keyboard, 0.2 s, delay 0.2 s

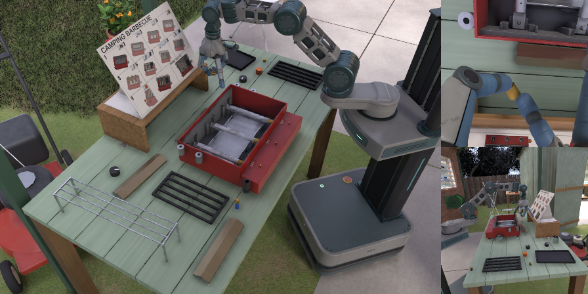R -39 953 1354, -1 100 -3, -94 -2 -34, 15, tips 0 -17 157, 108 0 150, 0 16 156, -108 0 150. Base. Camera 1167, -1 72 69, 100 1 0

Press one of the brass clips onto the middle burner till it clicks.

> d38 w28 e7 x15 index 6 0 -4 middle 0 -1 -1 ring -1 0 -1
